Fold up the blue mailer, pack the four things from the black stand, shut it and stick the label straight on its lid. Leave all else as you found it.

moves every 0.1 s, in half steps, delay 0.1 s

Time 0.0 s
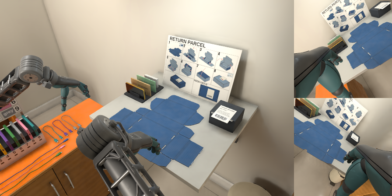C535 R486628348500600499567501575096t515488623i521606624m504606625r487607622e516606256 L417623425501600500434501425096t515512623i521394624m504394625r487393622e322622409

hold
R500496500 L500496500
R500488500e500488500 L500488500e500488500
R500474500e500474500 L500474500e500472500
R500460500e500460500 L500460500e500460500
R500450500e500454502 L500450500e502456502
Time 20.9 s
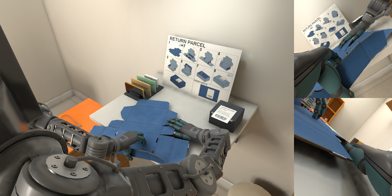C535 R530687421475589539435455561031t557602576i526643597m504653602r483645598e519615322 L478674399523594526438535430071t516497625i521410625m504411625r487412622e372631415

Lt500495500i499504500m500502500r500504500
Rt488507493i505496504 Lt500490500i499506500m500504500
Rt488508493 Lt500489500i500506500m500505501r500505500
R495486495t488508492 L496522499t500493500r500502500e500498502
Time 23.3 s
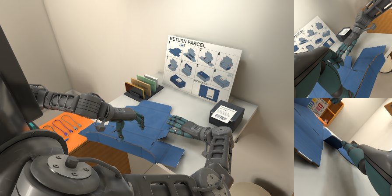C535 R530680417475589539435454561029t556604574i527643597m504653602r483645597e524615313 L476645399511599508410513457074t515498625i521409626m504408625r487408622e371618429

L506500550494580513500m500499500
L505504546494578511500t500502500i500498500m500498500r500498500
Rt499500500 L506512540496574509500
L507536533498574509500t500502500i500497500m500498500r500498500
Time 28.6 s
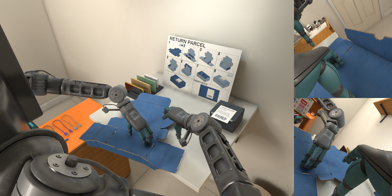C535 R514650409484591539449459576091t515494625i521597627m504603626r488602622e538603282 L479671414502600500425502566083t516502625i521404626m504404625r487404622e375607437

R445504560498492500500t500512502i500497500m500496500 Lt499493500i500503500m500500501
R450528538t500518502i500492502m500494500 Lt499487501i500506501m500503500
R460544524t499494499i500502500m500501500 Lt499482501i500508501m500504500
R474550511t499487498m500501500 Lt499485501i500505501
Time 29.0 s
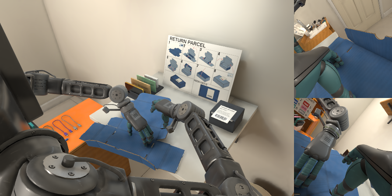C535 R503652421481591537446459574074t515508627i521595627m504599626r488602622e536605298 L479671414502600500425501566083t517503625i521405626m505405624r487404622e375607437

R491542506 Lt498489501i500504500m499503501
R508538500 Lt498491501i500503500m499502501
R514534499 Lt498493501i500502500
R514532499 Lt498494500i500501500m499501501
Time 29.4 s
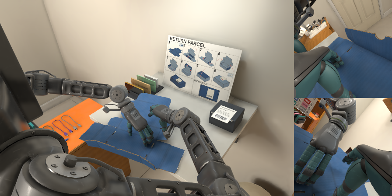C535 R502661423482591537446459573092t515493625i521599626m504601626r488602622e533609301 L479671414501600500425501566083t517503624i521405625m505405624r487404622e375607437

R510534500 Lt498495500
R506534501t500499500 Lm499500501
R504532501 Lt498496501
Li500500501
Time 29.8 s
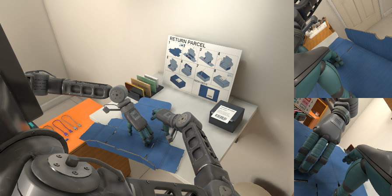C535 R504667423481591537446459573092t515493625i521599626m504601626r488602622e530613302 L479671414501600500425501566084t517504624i521405625m505405624r487404622e375607437

R501508496t499499499 Lt498497501
R498488492e509490494 Li500499500
R496462493e517480493
R499440496e523472491
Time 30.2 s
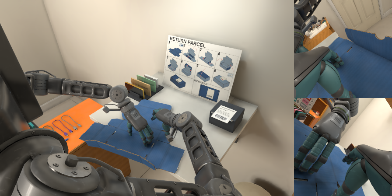C535 R504665423482591536446460574092t515493624i521599626m504601626r488602622e530612303 L479671414501600500425501566083t517504624i521406626m505405624r487404622e375607437

R501438494
R506444487t500500501
R517452474502502500500
R539464451502506500500
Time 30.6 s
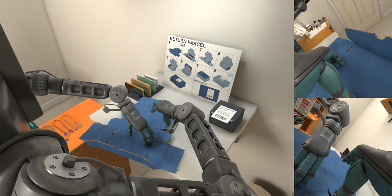C535 R505653422482591537446459574093t515492624i521599626m504601626r488602622e535607300 L480671414501600500425501567083t517504624i521406625m505405624r487404622e375607437

R561476429504510501500
R574482418504510501500e517480409
R573484416504510501500e513476410
R574480418504510501500
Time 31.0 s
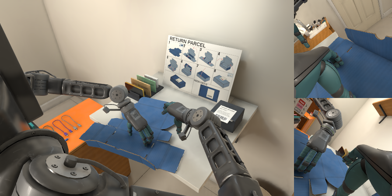C535 R518647409485590541451457576093t515492624i521599626m504601626r488602622e539603286 L480671414501600500425501566083t517504624i521406625m505405624r487404622e375607437

R570484421504510501500
R558486433502508500500
R540490453502506500500
R520496476
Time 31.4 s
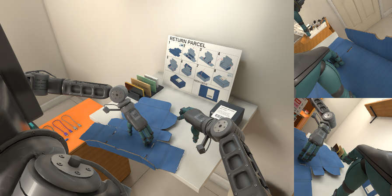C535 R531643395487589544456455578093t515492624i521599626m504601626r488602622e539598270 L480671414501600500425501566083t517504624i521406625m505405624r487404622e375607437

hold
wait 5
R497502496
hold
hold
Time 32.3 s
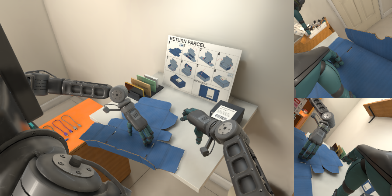C535 R533643393488589545456455578093t515492624i521599626m504601626r488602622e539598267 L480671414501600500425501566083t517504624i521406625m505405624r487404622e375607437

hold
R505508493 L485506497t498494500i500501500m499502501r500502500
R514512489t500501500r500499500 L482474493t498487501i500504501m499504501r500504500
R521518484500502500500t500505501i500503499m500499500 L482432491501498504500t500477500i500512501m500509501
R528520484500504500500t500501500i500501499 L488400492502494500500t501477499i500513501m500508500r500505500
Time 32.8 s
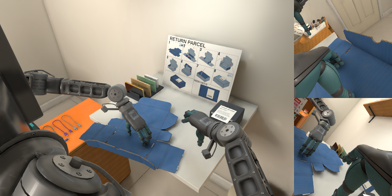C535 R535645391488589545457455578092t515493624i521599626m504601626r488601622e539598266 L477668413500600500425500566072t515495625i521408626m504408625r487407622e374606438

R535524483500504500500t500504501i500502499 L486412491502476498500t501474496i500516499m500510499
R537526480500504500500t500498500i500502499e496500491 L480440483499456496500t499510500i500498499m500502500r500505500
R536530477500506500500t500502501i500505499 L475464478499438496500
R536530477500506500500t500506501i500503499m500498500r500499500 L473476479499428494500t499516501i500495500m500500501r500506500
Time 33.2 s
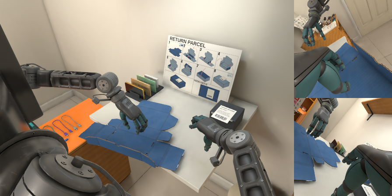C535 R542649388489589545459455579089t515495625i520597627m504600626r488601622e538599264 L474652410501600501413501549047t515479624i521419626m504416625r487412622e367600440

R539528478t500499500i501505499m500500499 L475482476498424492500t500505500i500499500r500503500
R539528478500504500500t500504501i500501500m500498500 L473482477498422490500t500498500i500504500m500504500r500505500
R539528478500506500500t500496499i500503499m500501500 L475482476498422490500t500493500i500504500m500502500
R539528478t500501500m500498500r500499500 L475484476500422492500t500496500m500504500r500504500
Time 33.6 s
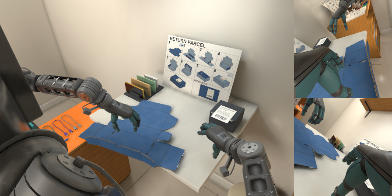C535 R549655383490588546462454580087t515498626i521599626m504599625r488600622e536600263 L468647406506600502400506498057t515489625i521417626m504417625r487417622e357602438

R539528478498504500500t500509501i500496501m500495500 L478490472502422491500t500494499i500503499r500503500e516556468
R537526480500504500500t500498500i501500500m500499500 L479498465504424489500t501485498i500509499m500507499r500505500
R533524481500504500500t500502500i500497500m500499500 L477510458508426488500t500497500i500503500m500502500
R527522482500504500500t500493498i500501499m500503500 L476518452508428490500t501489498i500507499m500505499r500504500
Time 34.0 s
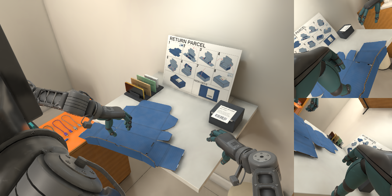C535 R557660379491588546464454581082t515500626i521598626m504596625r488600622e535602262 L464646400512599507416514447039t515477624i521424625m504423625r487422622e358613431

R522516488t500499500i500501500m500501500 L481518455509438492500t500505501i500500501m500502501e557572438
R515512491t500496499i500502499m500502500 L488514468507454495500m500502500
R507506496500502500500 L493508483506476499500t499507501
Li500499500
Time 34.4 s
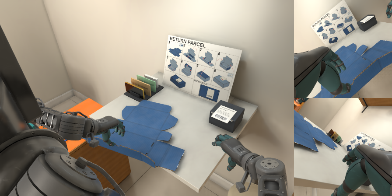C535 R561663376492588546465454582087t515496625i521598626m504598625r488600622e534604263 L460648393513598517443521420039t515480624i521425626m504425625r487425622e368627419

hold
hold
L500502500500500500500
hold
R500500502 L500500500
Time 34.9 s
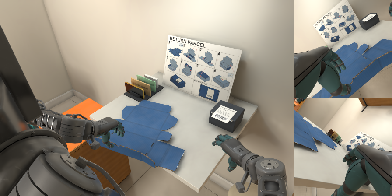C535 R561663376492588546466454582089t515495625i521599625m504599625r488600622e534604262 L460649392512598518444522420042t515482624i521425626m504425625r487425622e369628417

R503500504
hold
R500500502
hold
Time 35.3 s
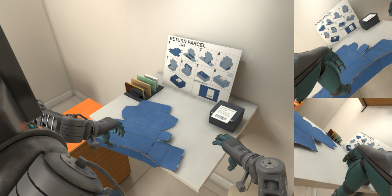C535 R561663377492588546466454582089t515495625i521599625m504599625r488600622e534604263 L460649392512598518444522420042t515482624i521425626m504425625r487425622e369628417

hold
Rt505502501i500502499
Rt531519500i501510497m500509500r499503499
Rt554548488i503529486m500525496r498515497
Rt553574469i505538476m500539488r497529490
Rt520583454i504529480m500542479r496536481
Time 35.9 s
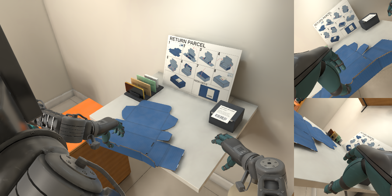C535 R561663377492588546466454582082t546513625i522611621m504609625r487604621e534604263 L460649392512598518444522420042t515482624i521425626m504425625r487425622e369628417

Rt490564461r496528481
Ri501507492m500514488
Rt486514493i501504495m500505495r499507493
Rt491505499
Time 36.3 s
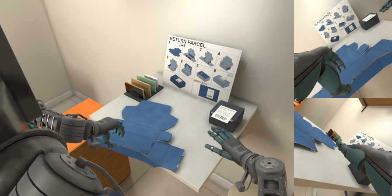C535 R561663377492588546466454582033t564598577i526640600m504651604r483642601e534604263 L460649392512598518444522420042t515482624i521425626m504425625r487425622e369628417

Rt495503499 L500508502498500500500t500496500i500503500m500501500r500503500
L500522502494500503500t501489499i500506499m500503500
Rt501500499 L501534504493500504500t500495500i500505500m500505500r500505500
Rt501500499 L503536504493500504500t500495499i500504499m500502500
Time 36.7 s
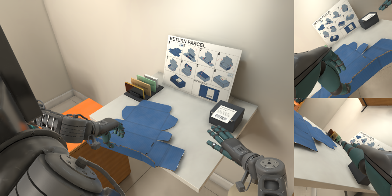C535 R561663377492588546466454582030t556603575i527643597m504653602r482645598e534604263 L460651392512598516444520420036t515478624i521427625m504426625r487427622e368628417

Rt500500499 L503536504493500504500t501488497i500508498m500504499r500505500
Rt499501500 L503536504491500504500t500497500i500502500m500501500
L501528504t501488497i500507499m500504499
L500514502t499502501i500498501m500500501
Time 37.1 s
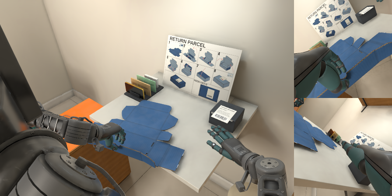C535 R561663377492588546466454582030t556604574i527643597m504653602r482645598e534604263 L461658393509599510444514419020t516467622i521435624m504431625r487432622e366629416

Lt501490498i500505499m500504500
Lt499509502i500497501m500501500
Lt499502502i500502501m500505500r500505500
Lt499503502i500501501m500504500
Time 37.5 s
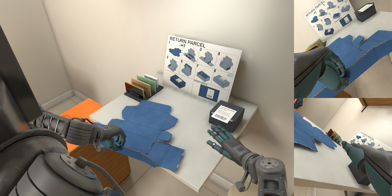C535 R561663377492588546466454582030t556604574i527643597m504653602r482645598e534604263 L461660393509599509444513418014t516464622i521437624m504434625r487433622e365629416

Li500504501r500505500
Lt500496500i500505500m500505500r500505500
Lt500496500i500506500r500505500
Lt500496500i500507499m500504500r500506500
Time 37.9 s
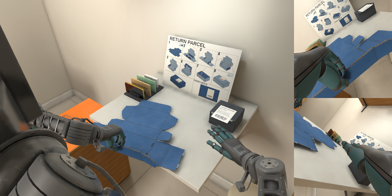C535 R561663377492588546466454582030t556604574i527643597m504653602r482645598e534604263 L461660393509599509444513418013t515466624i521439626m504438625r487439622e365629416

Lt500496500i500506500m500505500r500506500
Lt500496500i500505500r500506500
Lt500498500i500505500m500505500r500505500
Lt500501499i500501499m500505500
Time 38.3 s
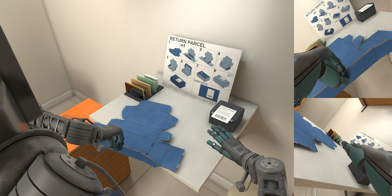C535 R561663377492588546466454582030t556604574i527643597m504653602r482645598e534604263 L461660393509599509444513418003t515463625i521446626m504444625r487446622e365629416

Lt500498499i500503499m501500500r500504500
Lt501484495i499509497m500502499
Lt503472489i499516494m500505497
Lt504465482i498521489m500508495
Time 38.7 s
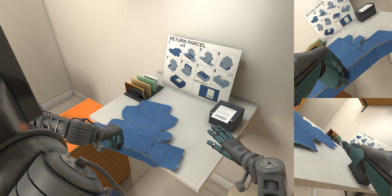C535 R561663377492588546466454582030t556604574i527643597m504653602r482645598e534604263 L461660393509599509444513418000t515462624i521447626m504447625r487451622e365629416

Lt504467483i497522489r502506497
L500500500t503467483i495523489r502508496
hold
Lm501507497r501507497
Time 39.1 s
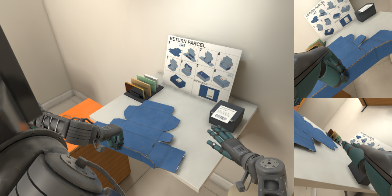C535 R561663377492588546466454582030t556604574i527643597m504653602r482645598e534604263 L461660393509599509444513418000t516460624i521447626m504448624r487451622e365629416

hold
hold
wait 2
L504496499498504500500
L514488499496512499500
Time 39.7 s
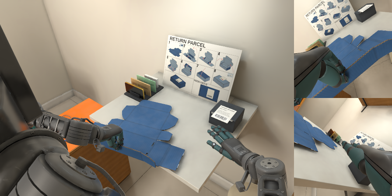C535 R561663377492588546466454582030t556604574i527643597m504653602r482645598e534604263 L461660393509599509443513419000t516460624i522447626m504449624r487452622e365629416

L523482502493516497500e504486522
L525478503491518496500
L524476506491518496500t502467483i497524488m501505497r501504498
L520474508489516496500
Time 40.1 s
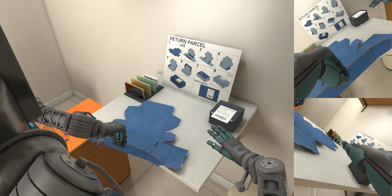C535 R561663377492588546466454582030t556604574i527643597m504653602r482645598e534604263 L465656393512599503435510425000t517460624i522447626m504450624r487454621e366627419

L519472513489514494500
L518468517487512494500
L516466521487510494500
L517466523485508495500
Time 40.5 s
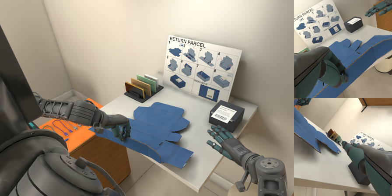C535 R561663377492588546466454582030t556604574i527643597m504653602r482645598e534604263 L469650396515599494428506431000t517460624i522447626m505450624r487454621e365623423

L517468523485508495500
L514468522487508494500
L511474516491506494500
L506486509
